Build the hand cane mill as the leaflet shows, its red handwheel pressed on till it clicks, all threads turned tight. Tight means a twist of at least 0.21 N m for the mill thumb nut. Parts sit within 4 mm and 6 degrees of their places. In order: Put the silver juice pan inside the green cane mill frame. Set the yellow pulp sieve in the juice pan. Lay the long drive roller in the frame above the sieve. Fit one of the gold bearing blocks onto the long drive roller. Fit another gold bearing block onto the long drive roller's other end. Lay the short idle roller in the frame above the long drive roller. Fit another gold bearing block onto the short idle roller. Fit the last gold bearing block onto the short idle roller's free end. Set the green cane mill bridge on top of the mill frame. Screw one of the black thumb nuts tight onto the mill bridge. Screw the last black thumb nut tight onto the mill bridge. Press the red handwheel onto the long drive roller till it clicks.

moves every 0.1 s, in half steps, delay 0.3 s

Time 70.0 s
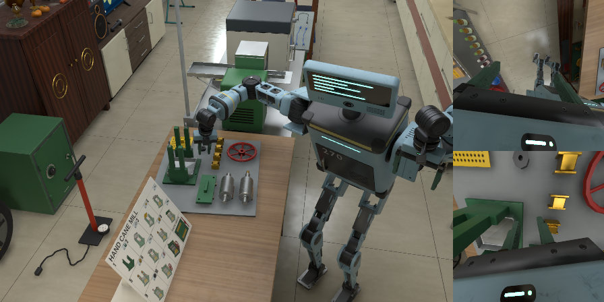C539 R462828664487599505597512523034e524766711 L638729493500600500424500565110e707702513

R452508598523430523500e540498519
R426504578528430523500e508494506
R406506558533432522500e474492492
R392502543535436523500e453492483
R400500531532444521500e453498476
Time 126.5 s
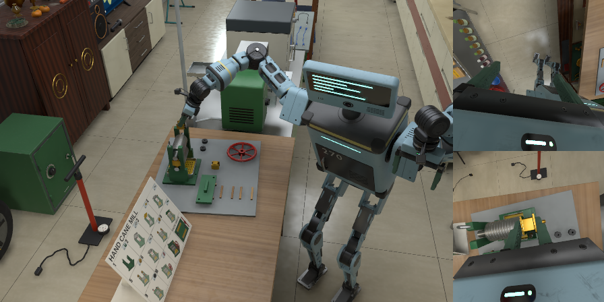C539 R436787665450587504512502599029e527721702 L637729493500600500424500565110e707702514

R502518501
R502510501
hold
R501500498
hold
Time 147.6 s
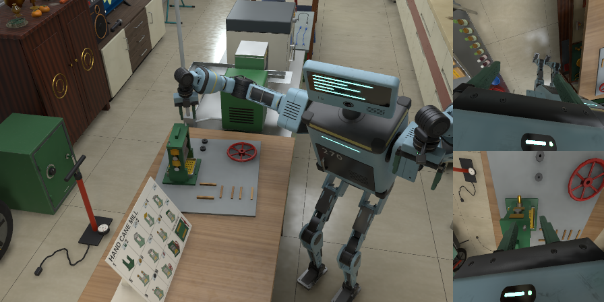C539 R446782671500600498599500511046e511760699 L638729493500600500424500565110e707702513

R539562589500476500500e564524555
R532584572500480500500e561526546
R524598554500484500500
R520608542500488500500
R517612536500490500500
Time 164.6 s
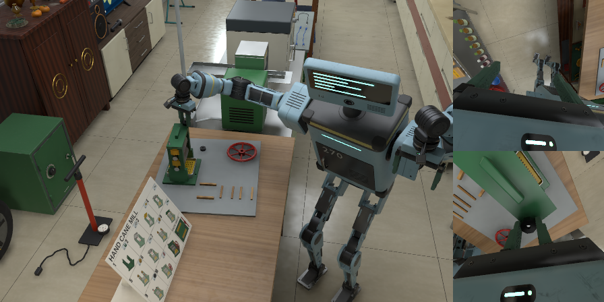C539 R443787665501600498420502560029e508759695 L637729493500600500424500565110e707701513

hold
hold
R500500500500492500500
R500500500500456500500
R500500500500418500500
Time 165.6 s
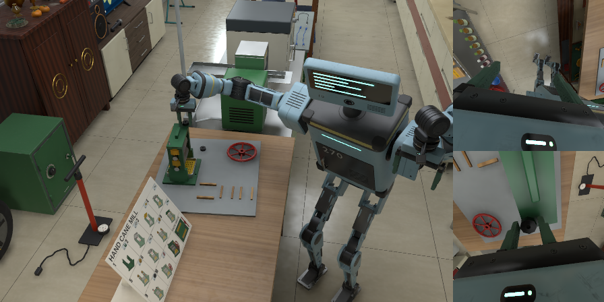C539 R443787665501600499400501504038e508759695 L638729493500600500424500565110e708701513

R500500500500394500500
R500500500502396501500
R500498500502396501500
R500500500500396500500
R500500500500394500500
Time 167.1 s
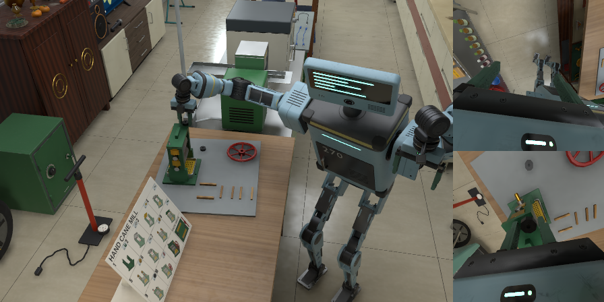C539 R443787665500600498597500476038e508760696 L638729493500600500424500565110e708700513

R500500500500394500500
R500500500502394501500
R500500500502394501500
R500500500500394500500
R500500500500394500500
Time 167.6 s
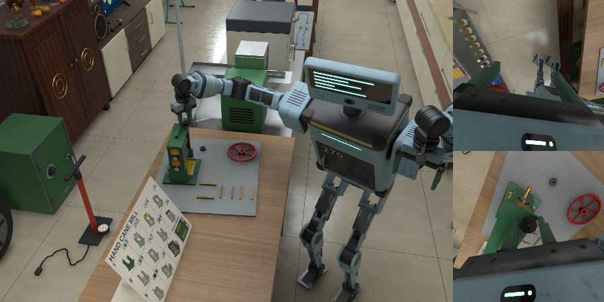C539 R443787665500600498574502568038e508759696 L638729493500600500424500565110e708700513

R500500500500400500500
R500500500500436500500
hold
hold
R500500500500500500485
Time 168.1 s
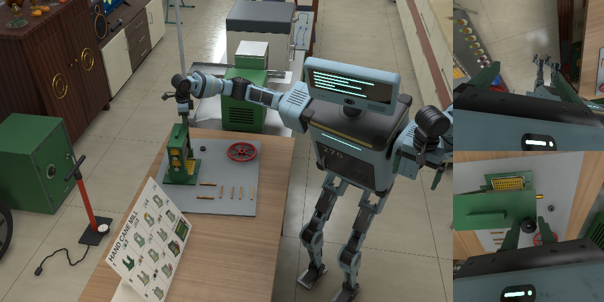C539 R443787665501600498490502599038e508759696 L638729493500600500424500565110e708700513

hold
hold
hold
R500500500500508500500
R500500500500544500493
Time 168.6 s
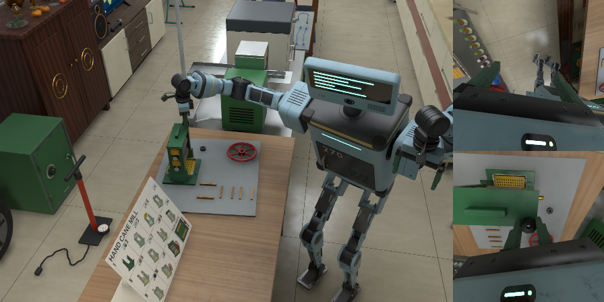C539 R443787665501600498485502599029e508759696 L638729493500600500424500565110e708700513

R500500500500584500504
R500500500500602500500
R500500500500604500500
R500500500500606500500
R500500500500606500500e501494503 Le499500502
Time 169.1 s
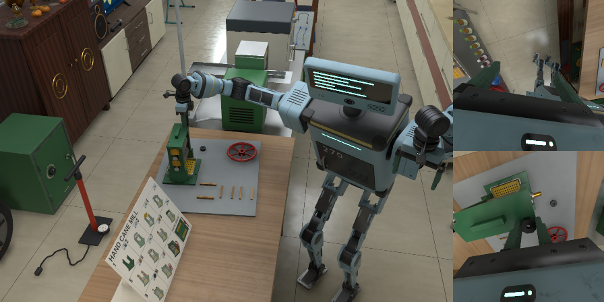C539 R443787665500600498527502596029e508760696 L638729493500600500424500565110e708700513

R500500500500606500500
R500500500500606500500
R500500500500606500500
R500500500500606500500
R498500499500606500500
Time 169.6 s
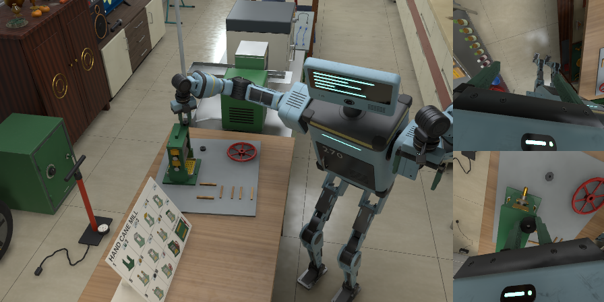C539 R443787665500600498595501532029e508759696 L638729493500600500424500565110e708700513

R498500499500606500500
R498500499499606502500
R500500500499606502500
R500500500500606500500
R498500499499606502500
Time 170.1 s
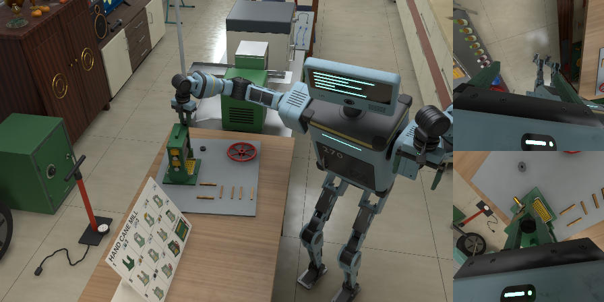C539 R443787665500600499579499439029e508759696 L638729493500600500424500565110e708700513

R498500499499606502500
R498500499500608500500
R500500500499606502500
R500500500499606502500
R500500500500604500500
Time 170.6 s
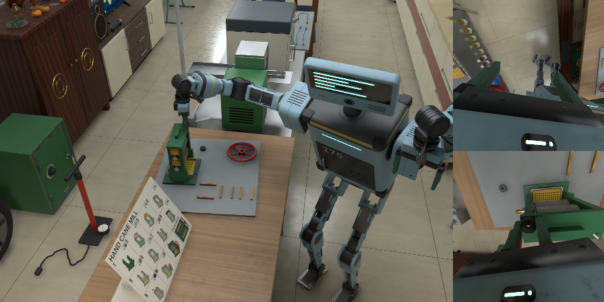C539 R443787665500600499493499400029e508760695 L638729493500600500424500565110e708700513

R500500500500606500500e501494503
R500500500500606500500
R500500500499606502500
R500500500499606502500
R500500500500606500500
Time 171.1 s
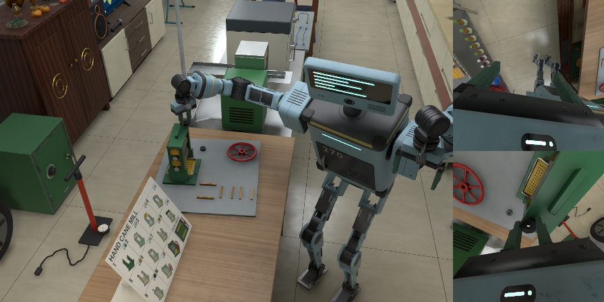C539 R443787665501600499413500451029e508759695 L638729493500600500424500565110e708700513

R500500500499606502500
R500500500499598502500
R500500500500562500500
hold
R500500500500504500500
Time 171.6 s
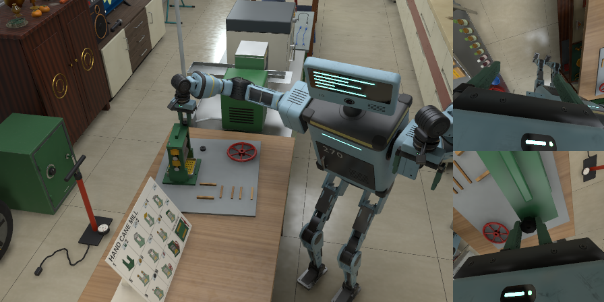C539 R443787665501600499410501544029e508759695 L637729493500600500424500565110e708700513

hold
hold
R500500500500500500510
R500500500500500500509
hold
hold
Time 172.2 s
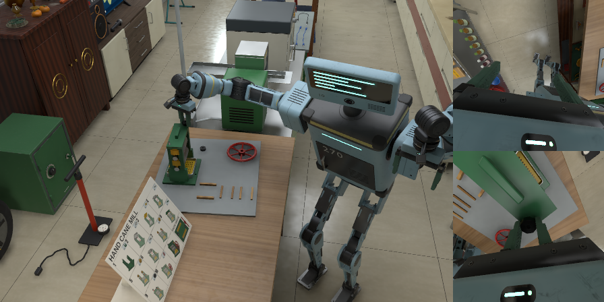C539 R443787665501600498420502560029e508759695 L638729493500600500424500565110e708700513

R500500500500492500500
R500500500500456500500
R500500500500418500500
R500500500500398500500
R500500500500394500500
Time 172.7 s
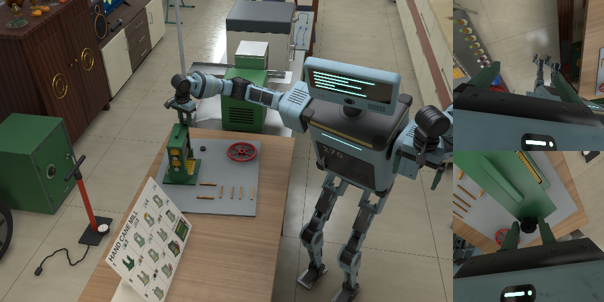C539 R443787665501600498419502558038e508759695 L638729493500600500424500565110e708700513

R500500500500394500500
R500498500500394500500
R500498500500394500500
R500500500500394500500
R500502500500394500500
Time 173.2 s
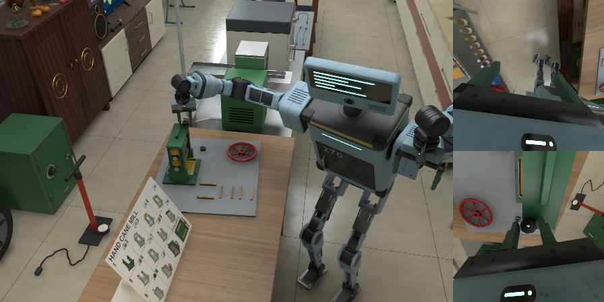C539 R443787665501600499403500474038e508759695 L638729493500600500424500565110e708700513

R500500500500394500500
R500500500500396500500
R500500500500394500500
R500500500500394500500
R500500500500394500500
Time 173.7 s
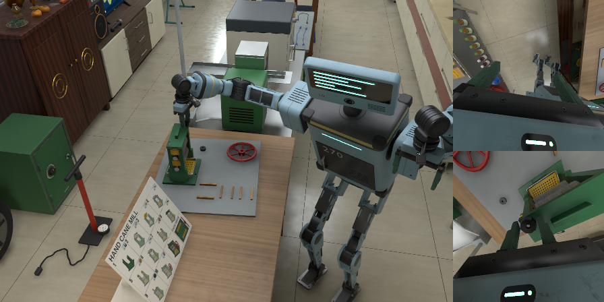C539 R443787665500600499468499405038e508760695 L638729493500600500424500565110e708700513

R500500500500394500500
R500500500500394500500
R500500500502396501500e501494506
R500500500502396501500
R500500500500394500500
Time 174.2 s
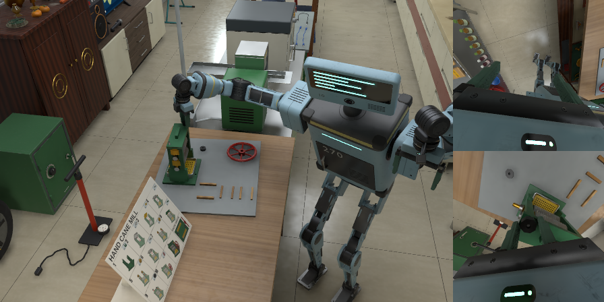C539 R443787664500600498561499421038e508760695 L638729493500600500424500565110e708700513

R500500500500394500500
R500500500500394500500
R500500500500394500500
R500500500500394500500
R500500500502396501500
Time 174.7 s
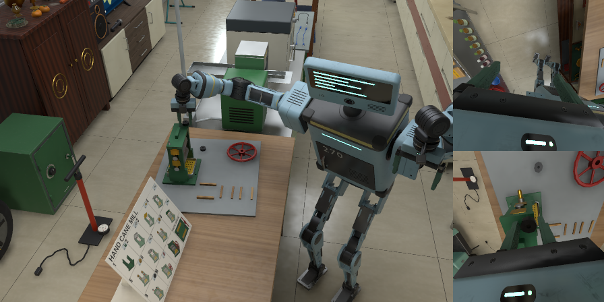C539 R443787665500600498600500506038e508760696 L638729493500600500424500565110e708700513

R500500500502396501500
R500500500500394500500
R500500500500394500500
R500500500500400500500
R500500500500438500500
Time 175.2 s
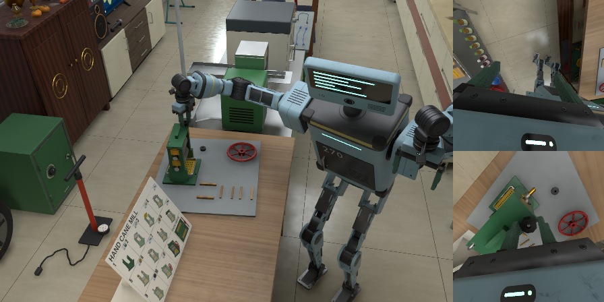C539 R443787665500600498551501586038e508760696 L638729493500600500424500565110e708700513

hold
R500500500500496500500
R500500500500500500485
hold
hold
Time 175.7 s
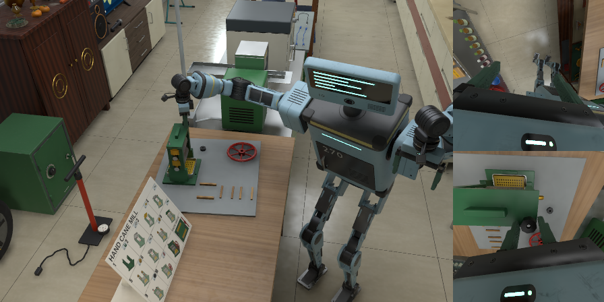C539 R443787665501600498486502599038e508760695 L638729493500600500424500565110e708700513

hold
R500500500500508500500
R500500500500544500494
R500500500500582500500
R500500500500602500500
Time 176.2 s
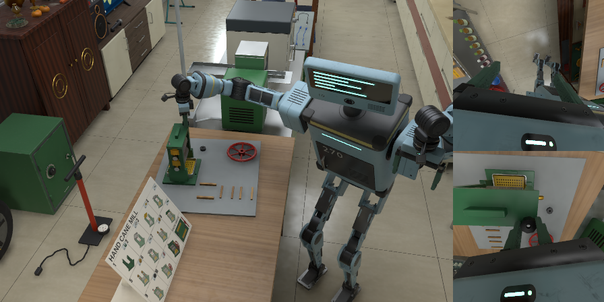C539 R443787665501600498486502599029e508760695 L638729493500600500424500565110e708700513

R500500500499606502500
R500500500499604502500
R500500500500606500500
R498500499499606502500e501498503
R498500499499606502500
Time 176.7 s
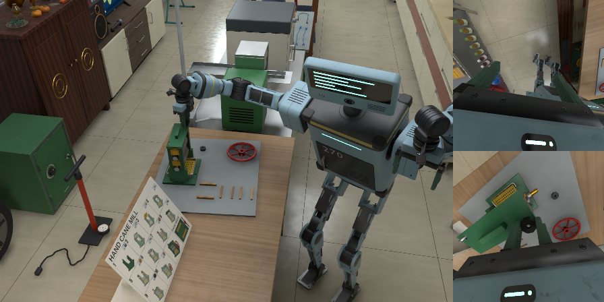C539 R443787665500600498553501585029e508760695 L638729493500600500424500565110e708700513

R500500500499606502500
R500500500499606502500
R500500500499606502500
R500500500499606502500
R500500500499606502500
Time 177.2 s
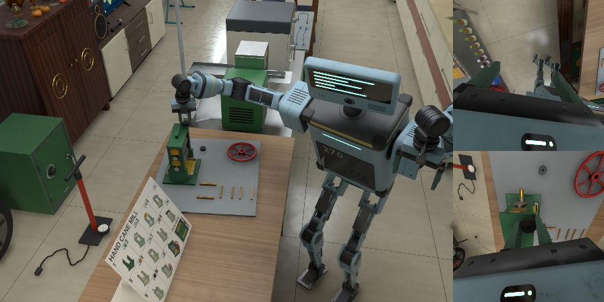C539 R443787665500600498600500503029e508760696 L638729493500600500424500565110e708700513

R500500500499606502500
R500500500500606500500
R500500500500606500500
R500500500500606500500e501496503
R500500500500606500500
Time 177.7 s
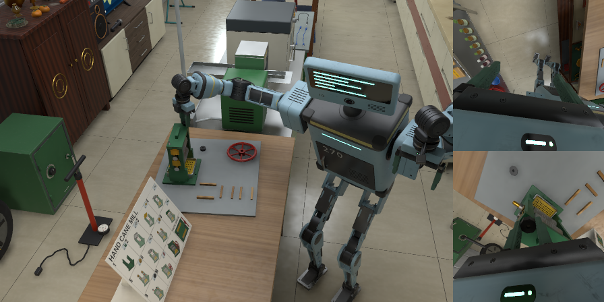C539 R443787665500600499558499419029e508760695 L637729493500600500424500565110e708700513

R500500500500606500500
R500500500500606500500
R500500500500606500500
R500500500500606500500
R500500500500608500500
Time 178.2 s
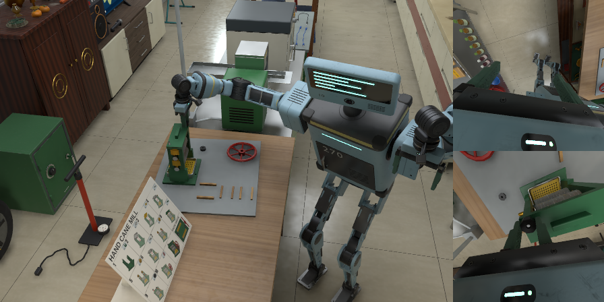C539 R443787665500600499464499407029e508760695 L638729493500600500424500565110e708700513

R500500500500604500500
R500500500500606500500
R500500500500606500500
R500500500500606500500
R500500500500598500500e501496503
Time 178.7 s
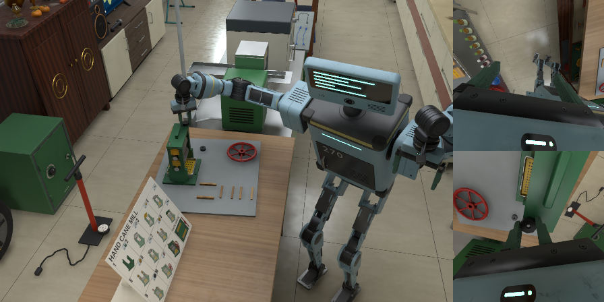C539 R443787665501600499403500478029e508760695 L638729493500600500424500565110e708700513

R500500500500562500500
R500500500500524500500
hold
hold
R500500500500500500510
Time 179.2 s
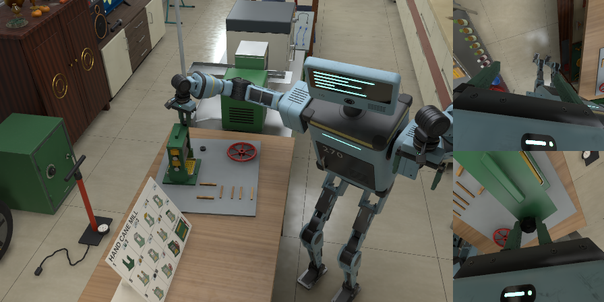C539 R443787665501600498419502558029e508760695 L638729493500600500424500565110e708700513

R500500500500500500509
hold
hold
R500500500500492500500
R500500500500456500500
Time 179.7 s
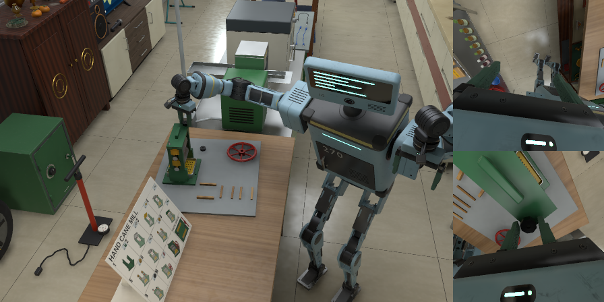C539 R443787665501600498420502560038e508760695 L638729493500600500424500565110e708700513

R500500500500418500500
R500500500500398500500
R500500500500394500500
R500500500500394500500
R500500500500394500500
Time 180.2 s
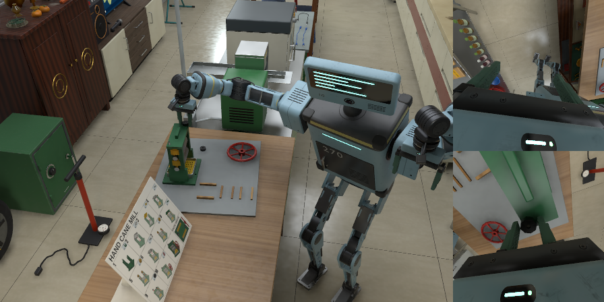C539 R443787665501600499403501524038e508760695 L638729493500600500424500565110e708700513

R500500500500394500500
R500500500500394500500
R500500500500394500500
R500500500500394500500
R500500500500394500500
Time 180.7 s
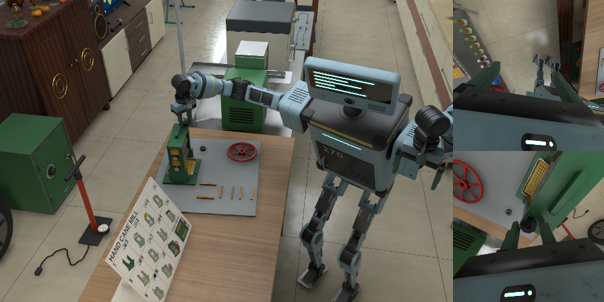C539 R443787665500600499427499432038e508760695 L638729493500600500424500565110e708700513

R500500500502394501500
R500500500502394501500
R500500500500396500500e503494507
R500500500500396500500
R500500500500394500500
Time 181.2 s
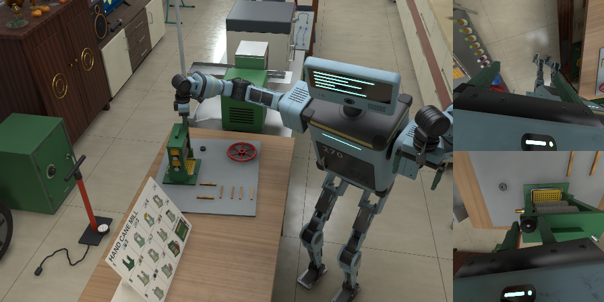C539 R443787665500600499516499401038e508761695 L638729493500600500424500565110e708700513

R498500499500394500500
R500500500500394500500
R500500500502394501500
R500500500502394501500
R500500500500394500500
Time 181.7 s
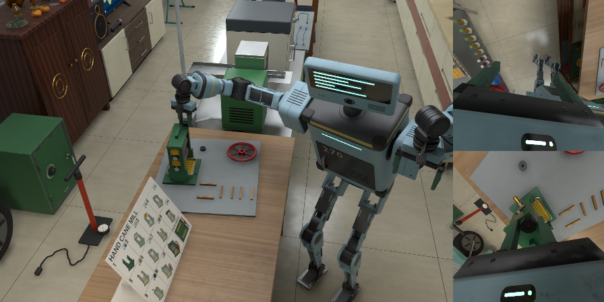C539 R443787665500600498591499459038e508760696 L638729493500600500424500565110e708700513

R500500500500394500500
R500500500500396500500
R500500500500402500500
R500500500500438500500
R500500500500478500500
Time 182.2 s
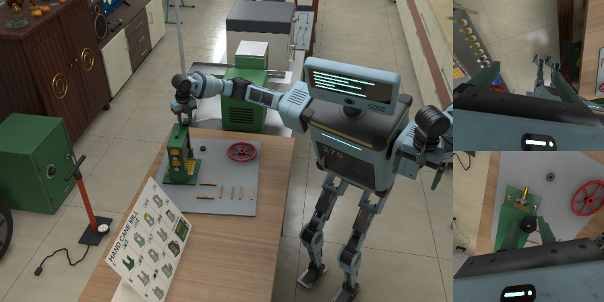C539 R443787665500600498585501553038e508760696 L638729493500600500424500565110e708700513

hold
R500500500500500500481
hold
hold
hold
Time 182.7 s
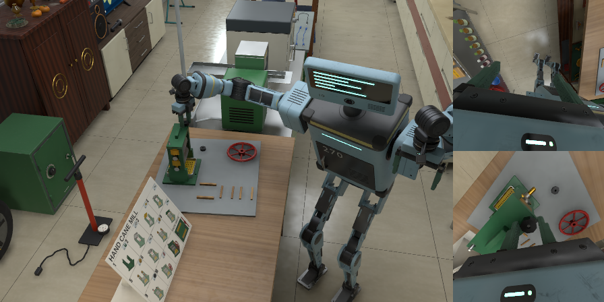C539 R443787665500600498560502580035e508760696 L638729493500600500424500565110e708700513

R500500500500508500500
R500500500500542500500
R500500500500580500500
R500500500500598500500
R500500500500602500500
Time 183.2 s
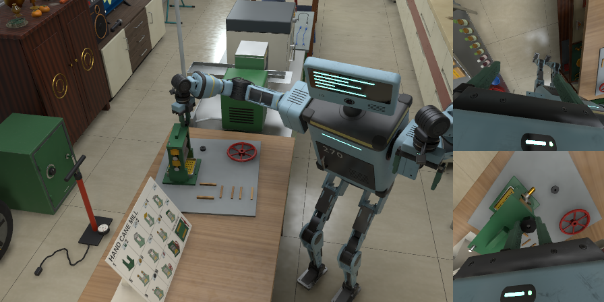C539 R443787665500600498564501576028e508760696 L638729493500600500424500565110e708700513

R500500500500602500500
R500500500500602500500
R500500500500602500500
R500500500500602500500
R500500500500602500500e501494503
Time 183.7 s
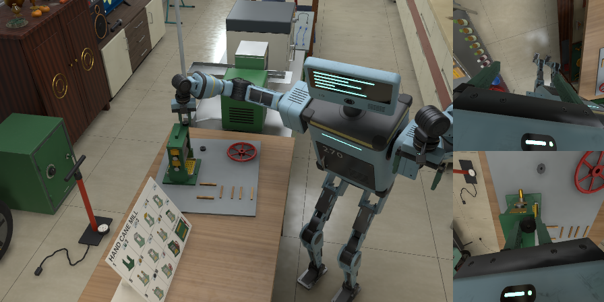C539 R443787665500600498600500496028e508760696 L638729493500600500424500565110e708700513

R500500500500604500500
R500500500500604500500
R500500500500602500500
R500500500500602500500
R500500500500602500500
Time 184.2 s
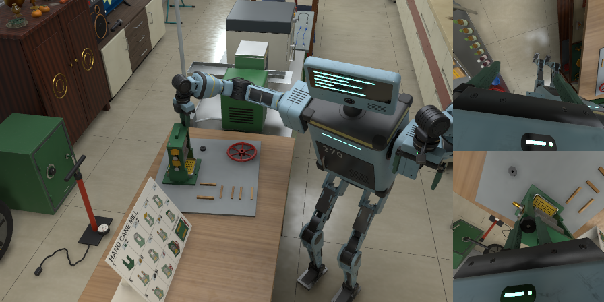C539 R443787665500600499555499416028e508760696 L638729493500600500424500565110e708700513

R500500500500602500500
R500500500500602500500
R500500500500602500500
R500500500499602502500
R500500500499602502500
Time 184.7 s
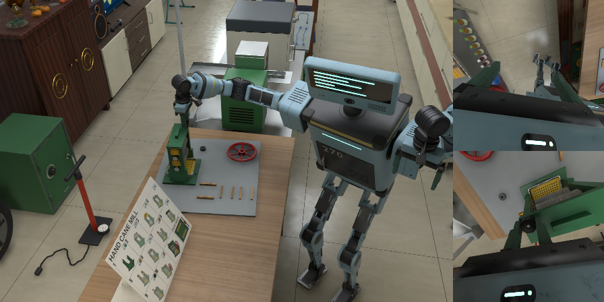C539 R443787665500600499464499407028e508760695 L638729493500600500424500565110e708700513

R500500500499602502500
R500500500499602502500
R500500500499594502500
R500500500499562502500
hold
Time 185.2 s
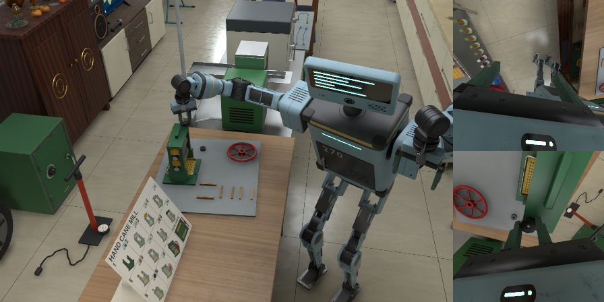C539 R443788665501600499403501474028e508760695 L637729493500600500424500565110e708700513

hold
hold
R500500500500504500514
hold
hold
hold
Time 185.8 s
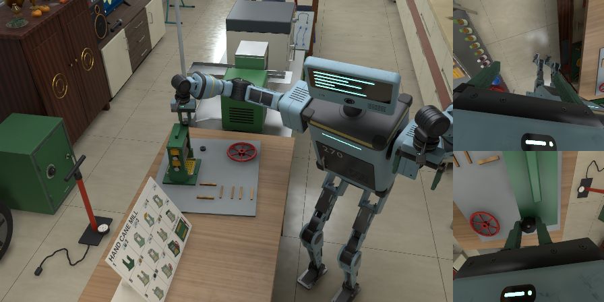C539 R443788665501600499400501509028e508761695 L637729493500600500424500565110e708700513

hold
hold
R501482503500494500500
R502464508500488500500
R501458510500484500500
R502474516500472500500e502484504 Le498500499
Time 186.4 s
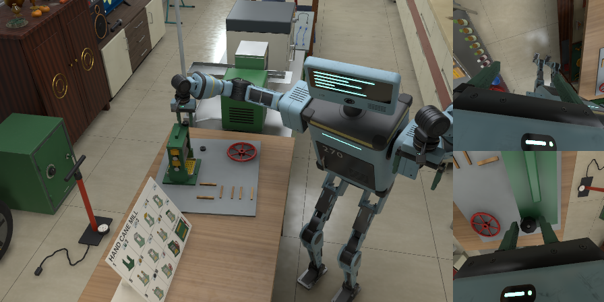C539 R443788665501600499401501510042e508760695 L638729493500600500424500565110e708700513

R503492521500458500500e508494513
R504506527500450500500e512502515
R504508529500444500504e512504515 Le502496501
R507510536500432500500e512508518
R509514544500418500500e515514520
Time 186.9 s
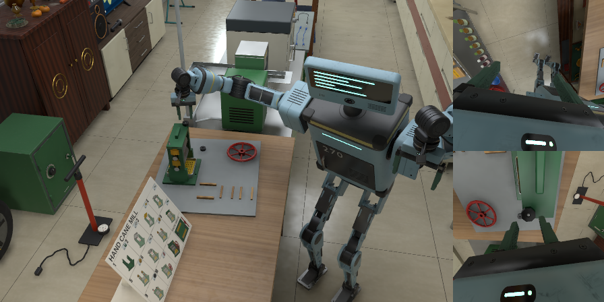C539 R444781668501600499401501489042e508757696 L638729493500600500424500565110e708700513

R508512546500412500500e517512521
R509516544500408500500e518514519
R510524536502408501500e518516519
R511532527502410501500e520514521
R511540519500410500500e523514520
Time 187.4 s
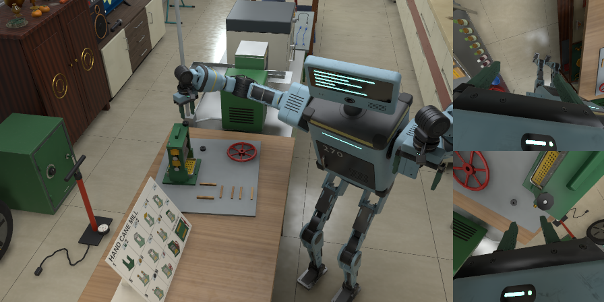C539 R445784678500600498429499430046e512760700 L638729493500600500424500565110e708699513

R513546513500410500500e521516519
R513552509500408500500e522520517
R514552504500410500500
R512552503500410500500
R512556503500410500500
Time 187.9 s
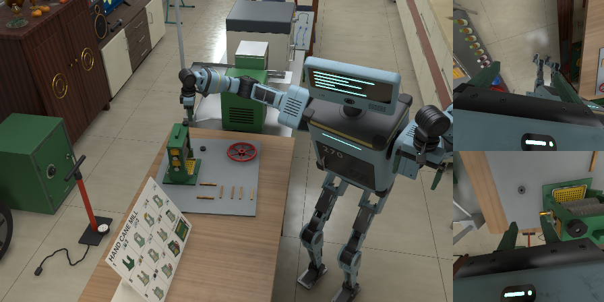C539 R448793685500600499505499400046e518764706 L638729493500600500424500565110e708700514

R512556503500408500500
R515554503500410500500
R515552503500410500500e522506514
R512554503500410500500e520502513
R512554503500410500500
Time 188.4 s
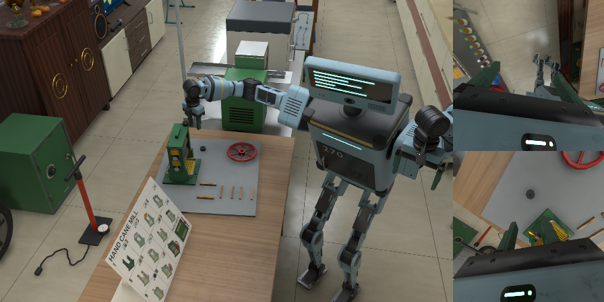C539 R452807686500600498578499438046e524769709 L638729493500600500424500565110e708700513

R512554503500410500500
R512554503499410502500
R514554504499410502500
R515554503500410500500
R513552502500414500500e507498504
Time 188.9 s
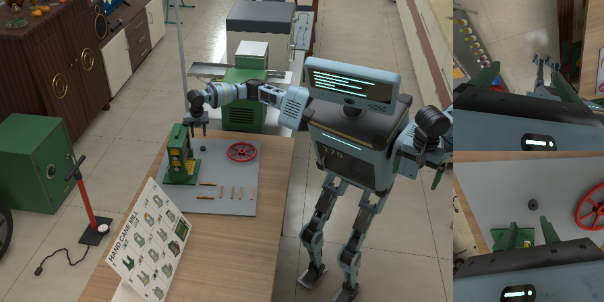C539 R455822687500600498599500516046e528771712 L638729493500600500424500565110e708700513

R511542502500428500500
R508530503500446500500
R503516502500472500500
hold
hold
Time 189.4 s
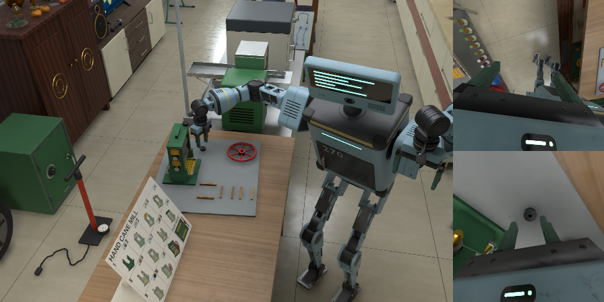C539 R459836688500600498559501581046e531772714 L638729493500600500424500565110e708699514

hold
hold
R497514505502502501493
R494526508
R497532505
R499528502
